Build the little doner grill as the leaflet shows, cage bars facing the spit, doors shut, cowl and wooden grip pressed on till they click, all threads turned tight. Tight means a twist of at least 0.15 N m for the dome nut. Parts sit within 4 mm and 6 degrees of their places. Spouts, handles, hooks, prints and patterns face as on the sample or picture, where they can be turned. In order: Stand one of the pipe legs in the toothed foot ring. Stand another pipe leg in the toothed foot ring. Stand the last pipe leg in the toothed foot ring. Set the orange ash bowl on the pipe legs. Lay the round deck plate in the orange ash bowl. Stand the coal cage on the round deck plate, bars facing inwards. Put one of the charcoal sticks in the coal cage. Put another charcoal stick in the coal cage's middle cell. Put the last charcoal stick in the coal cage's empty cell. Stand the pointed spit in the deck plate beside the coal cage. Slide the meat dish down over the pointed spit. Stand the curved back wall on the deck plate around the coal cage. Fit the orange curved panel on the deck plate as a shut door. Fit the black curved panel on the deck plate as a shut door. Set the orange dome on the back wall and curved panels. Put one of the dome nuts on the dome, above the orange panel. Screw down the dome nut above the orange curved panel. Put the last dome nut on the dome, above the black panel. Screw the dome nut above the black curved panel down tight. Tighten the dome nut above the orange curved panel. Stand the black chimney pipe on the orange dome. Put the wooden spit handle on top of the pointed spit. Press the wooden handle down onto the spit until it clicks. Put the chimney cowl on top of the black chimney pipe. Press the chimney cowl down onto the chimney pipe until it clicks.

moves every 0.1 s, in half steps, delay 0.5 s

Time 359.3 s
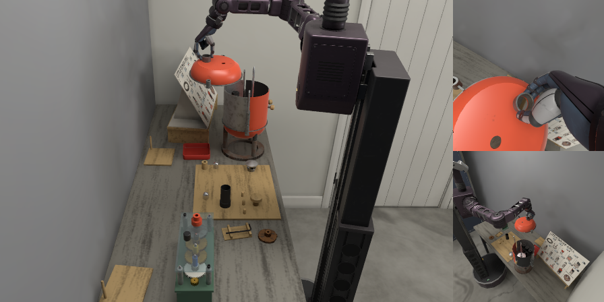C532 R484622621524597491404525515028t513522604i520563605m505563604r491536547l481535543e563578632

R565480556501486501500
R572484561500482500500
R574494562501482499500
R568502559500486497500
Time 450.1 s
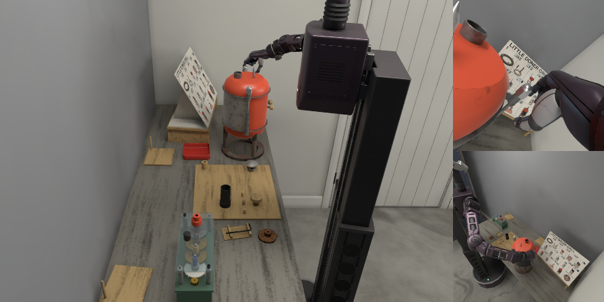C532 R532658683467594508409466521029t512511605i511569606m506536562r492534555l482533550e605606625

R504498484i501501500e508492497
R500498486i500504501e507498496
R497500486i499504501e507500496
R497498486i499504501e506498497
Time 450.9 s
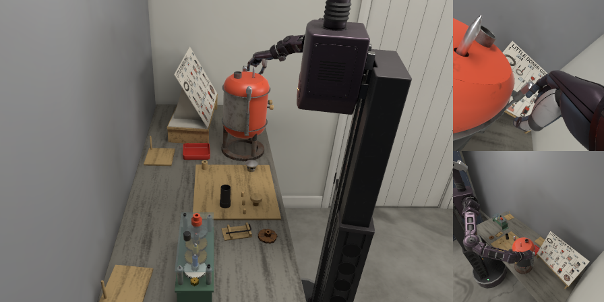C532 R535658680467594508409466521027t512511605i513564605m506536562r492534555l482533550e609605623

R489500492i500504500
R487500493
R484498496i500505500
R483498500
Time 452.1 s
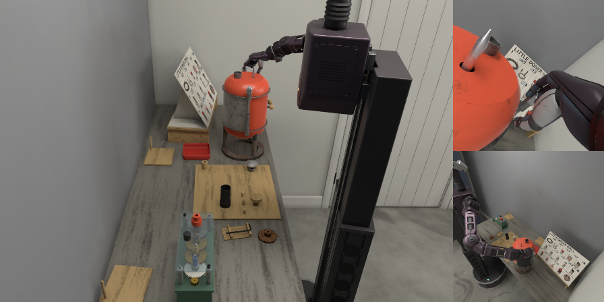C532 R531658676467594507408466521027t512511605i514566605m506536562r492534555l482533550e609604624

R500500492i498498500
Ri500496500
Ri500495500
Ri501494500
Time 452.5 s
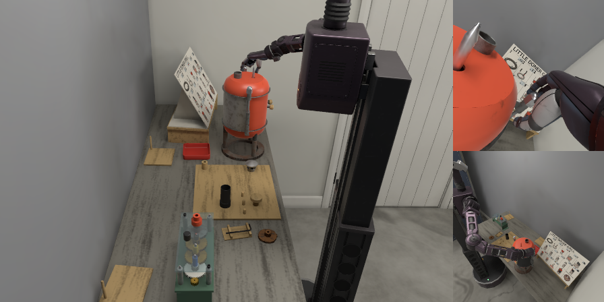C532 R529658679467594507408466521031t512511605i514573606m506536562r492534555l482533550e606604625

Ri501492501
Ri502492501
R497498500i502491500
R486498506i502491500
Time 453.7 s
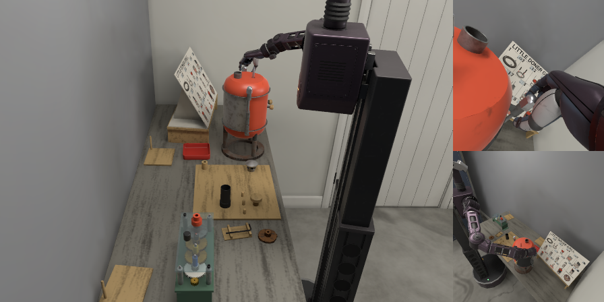C532 R526657681472596506407471521026t512511605i513563605m506536562r492534555l482533550e602601627

R499496496499498487500
hold
hold
hold
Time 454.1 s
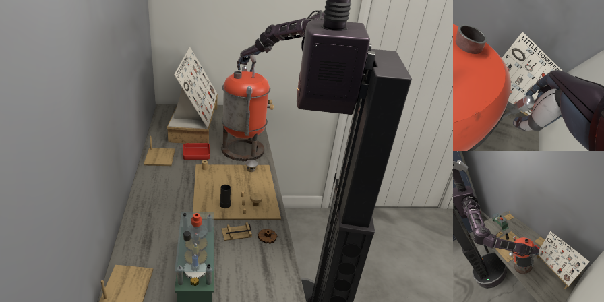C532 R525656681493600501402492517028t512511605i512567605m506536562r492534555l482533550e594592631

hold
hold
R500496494
hold
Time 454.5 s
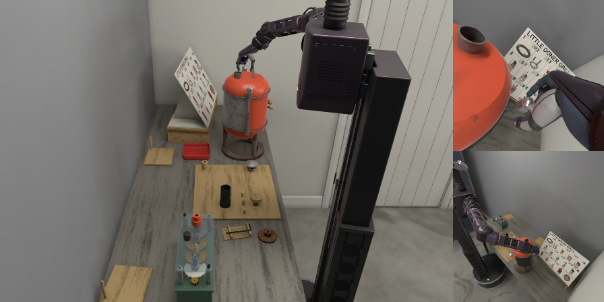C532 R525656681500600500401500516028t512511605i513567605m506536562r492534555l482533550e589589632

R500496494
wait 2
R497498497497496500500t500505500i500495500
R496498499497492500500
R496498499500494500500t500505500i500495500
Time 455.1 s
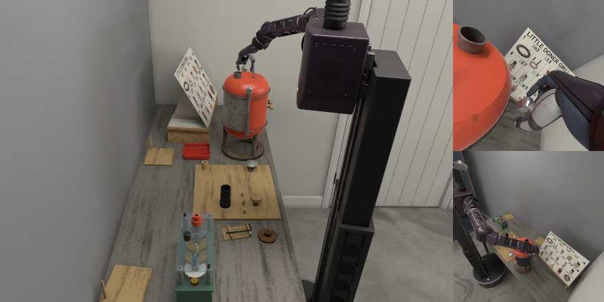C532 R525656681500600501401500516028t512511605i513567605m506536562r492534555l482533550e590590632

Ri500497500
R500498494t501507499i501492499m500500499r500500499l501500499
Rt500502500i500497500m499500500r500500501l501500500
Ri500502500r500500501
Rt500503500i500497500l500500501
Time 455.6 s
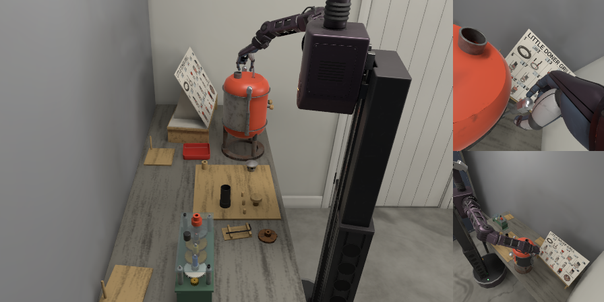C532 R525656681500600499401500513023t512514605i513564605m506536562r492534555l482533550e587588633

Rt500504500
Rt500505500
Rt500504500i500496500
Rt500502500i500496500
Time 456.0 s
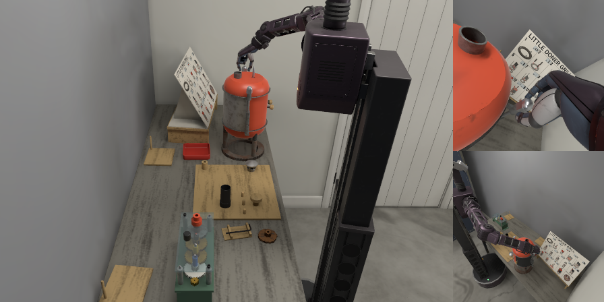C532 R524656681500600499401500513014t513520604i513557605m505536562r492534555l482533549e587588633

Rt500505499i500495499
Rt501519494i502483494m501500498r500500498l500500498
Rt503530487i505472486m501500497
Rt504533484i506469483r500500497l501500498
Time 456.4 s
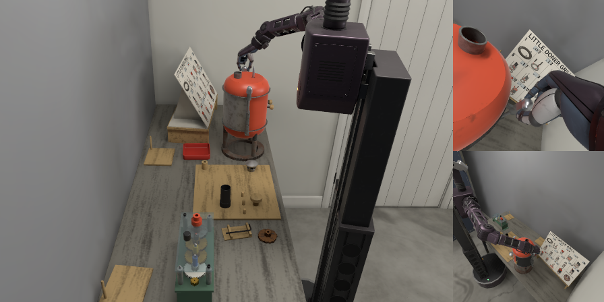C532 R524656681500600499401500512011t513522604i513555605m505536562r492534556l482533550e587588633

Rt504533484i506468483m500500497l501500498
Rr500500498
Rm500500497r500500498l500500498
Rr500500498l500500498
hold
R500498494500506500500m500500497r500500498l500501498
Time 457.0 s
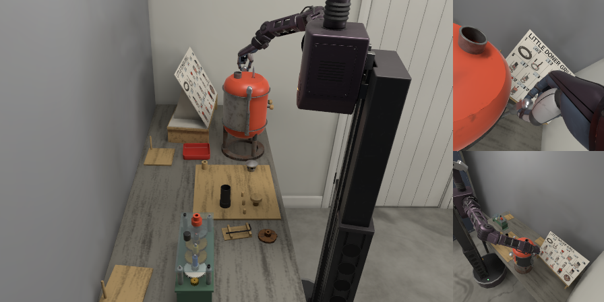C532 R524656681500600500401500513007t513525604i513553605m506536559r492534553l482533548e587588633

R500498494500516500500
R500498494500528500500r500500498
R501498496500534500500
R500498497501538499500t506533484m500501499r500501499l500501499e521496499
R500498497501540499500
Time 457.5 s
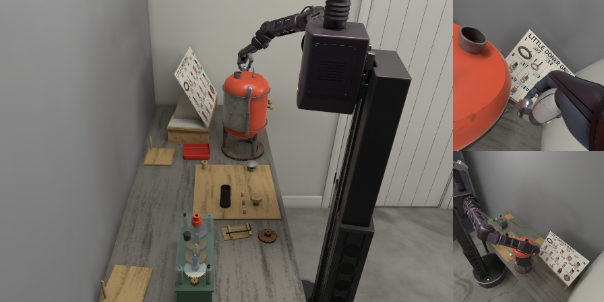C532 R524656681500600500401500513007t513525604i514553605m506536556r492534551l482533545e587588633

R500498497500542500500
R500498497500542500500t511533484i505469483m500501500r500501499
R501498499500540500500
R501498499500540500500
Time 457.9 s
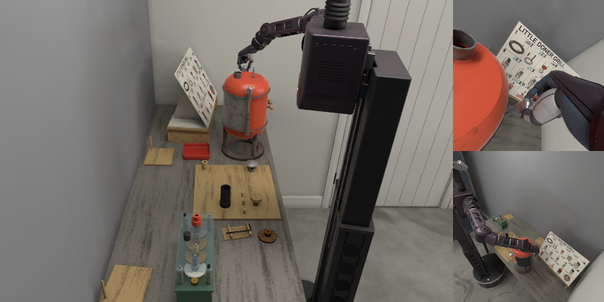C532 R524656681500600499405500532006t510526604i514553605m506536553r492534548l482534544e591590632

R501498499500540500500
R501498496500540500500t512533483r499501499
R503498497500542500500
R501498499500542500500
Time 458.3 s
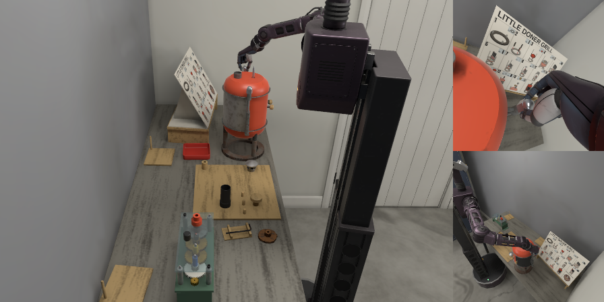C532 R524656681500600500418500557007t508526604i514552605m506538553r492535548l482535543e594589631

R500498497500542500500t514533483
R503496497500540500500
R501496499500530500500
R500496497500522500500
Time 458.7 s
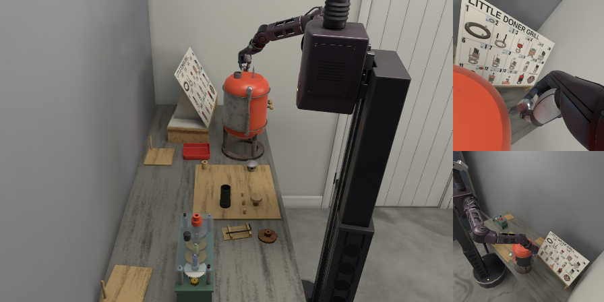C532 R524656681500600500436500577007t508526604i514553605m506538553r491536547l482535543e594589631

R501496496501516499500t516534483
R501496496501514499500
R501496496500514500500
R501496496500514500500t517534482i505470484
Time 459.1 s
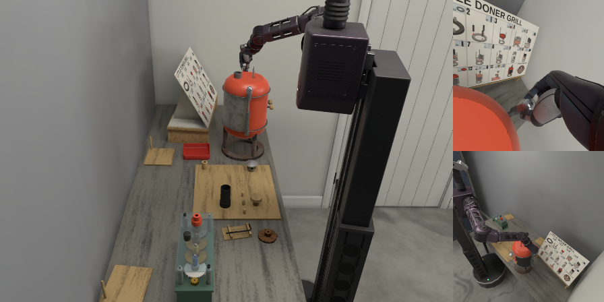C532 R524656681500600499459500591007t507526604i514552605m506538553r491536547l482535543e592588632

R501496496500516500500
R501496496500516500500t518534482
R501496496500514500500
R501496496500514500500t519535482i505470484
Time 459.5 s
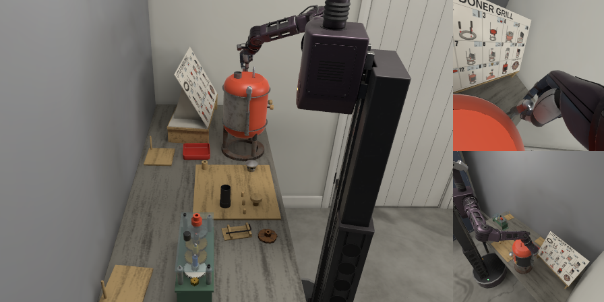C532 R524656681500600500469500595007t507525604i514552605m506538553r491536547l482535543e590588632

R501496496500516500500
R501498496500500500500
hold
hold
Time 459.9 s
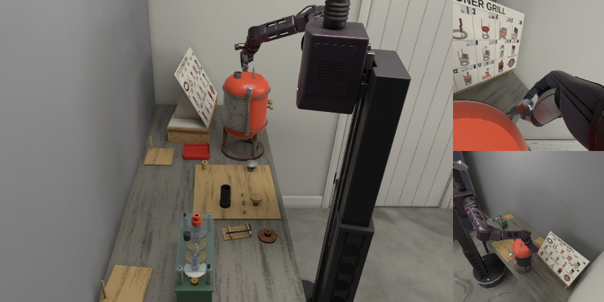C532 R524656681500600500478500598007t507526604i515552605m506538553r491536547l482535543e589587633

hold
hold
Rt516532485i504471485
Rt510515495i501487495
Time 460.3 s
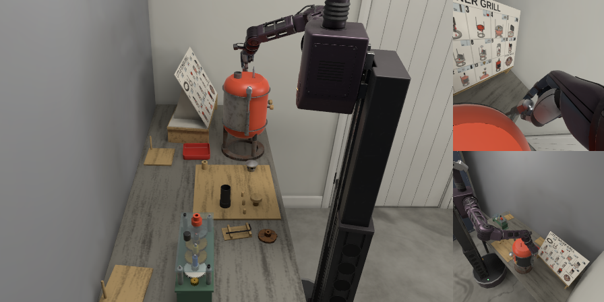C532 R524656681500600500481500598007t506526604i515552605m506538553r491536547l482535543e588587633

Rt500499500i500501500
Rt500497500i500503500
Rt501496500i500504500
Rt503488500i499510500m500499503r500500501l500500501
Rt504490501i498511500m500499506r500498505l500499503
Rt504494501i498506500m500498506r500499504
Rt504499501i499500500m500500505l501498504
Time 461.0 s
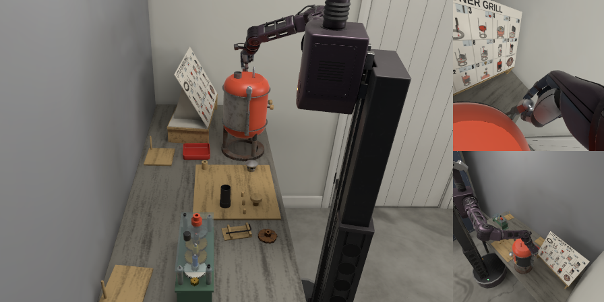C532 R524656681500600500480500598009t505524604i515554605m506538553r491536547l482535543e588587633

Rt503501500m500500504r501498503l500500503
hold
Rr500499503l500500501
Rr500501503l501499502
